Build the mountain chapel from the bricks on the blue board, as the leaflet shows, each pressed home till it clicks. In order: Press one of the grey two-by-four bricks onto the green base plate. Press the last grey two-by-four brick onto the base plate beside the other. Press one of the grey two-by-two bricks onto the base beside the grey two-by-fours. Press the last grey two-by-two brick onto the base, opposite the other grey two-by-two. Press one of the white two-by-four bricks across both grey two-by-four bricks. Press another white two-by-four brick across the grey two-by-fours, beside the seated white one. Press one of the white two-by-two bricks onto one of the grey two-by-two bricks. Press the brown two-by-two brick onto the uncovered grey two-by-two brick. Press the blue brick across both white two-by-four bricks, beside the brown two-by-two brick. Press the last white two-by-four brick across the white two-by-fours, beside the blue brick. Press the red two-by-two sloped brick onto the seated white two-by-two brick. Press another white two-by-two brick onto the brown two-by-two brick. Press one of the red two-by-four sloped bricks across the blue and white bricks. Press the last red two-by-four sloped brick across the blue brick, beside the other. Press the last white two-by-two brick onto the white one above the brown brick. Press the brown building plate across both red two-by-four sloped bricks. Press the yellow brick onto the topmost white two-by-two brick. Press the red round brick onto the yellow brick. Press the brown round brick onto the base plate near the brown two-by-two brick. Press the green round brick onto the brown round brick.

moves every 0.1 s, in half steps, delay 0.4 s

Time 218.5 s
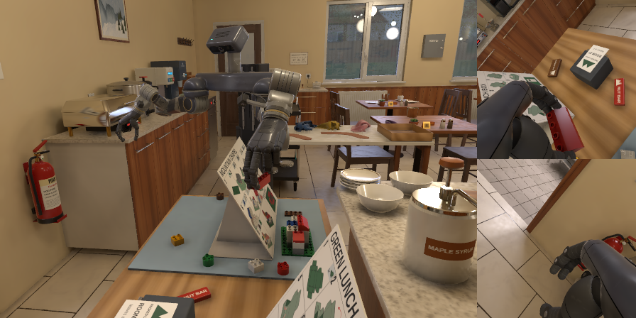C517 R370585622500600500401500488042t514518624i523575625m506575625r490540566l479539560e398559700 L512568424500600500548500588058t515490625i523417625m506417625r490457556l478458551e530562507

E598504
E563503
hold
hold
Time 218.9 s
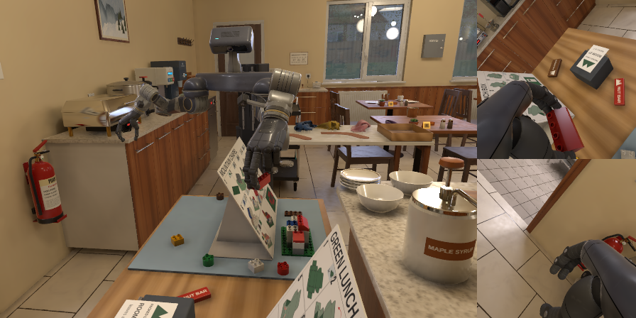C517 R370585622500600500401500488042t514518624i523575625m506575625r490540566l479539560e398559700 L512568424500600500548500588058t515490625i523417625m506417625r490457556l478458551e530562507

hold
hold
hold
hold
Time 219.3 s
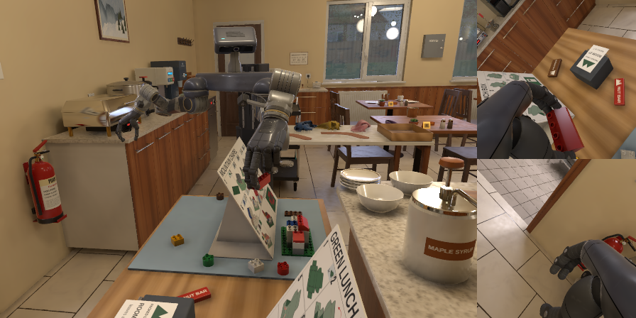C517 R370585622500600500401500488042t514518624i523575625m506575625r490540566l479539560e398559700 L512568424500600500548500588058t515490625i523417625m506417625r490457556l478458551e530562507

hold
B497504500
B490514500
B482526500
B475537500
B469544500
B467547500
